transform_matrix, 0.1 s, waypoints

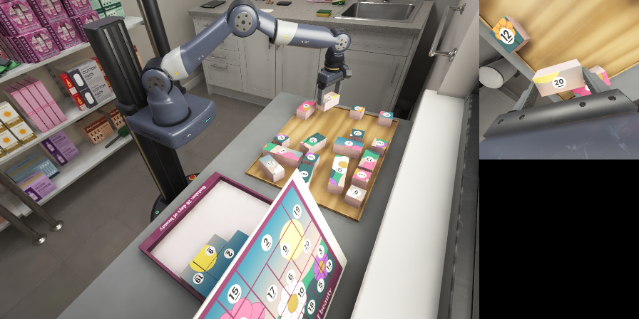R 582 385 83, 0 0 -100, -35 -93 0, 86. Base. Camera 843 -542 653, -46 55 -69, 82 56 -10
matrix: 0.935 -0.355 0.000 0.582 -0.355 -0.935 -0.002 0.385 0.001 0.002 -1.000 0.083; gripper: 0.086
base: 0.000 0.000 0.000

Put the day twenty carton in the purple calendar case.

matrix: 0.935 -0.355 0.002 0.572 -0.355 -0.935 0.001 0.330 0.002 -0.001 -1.000 0.103; gripper: 0.077
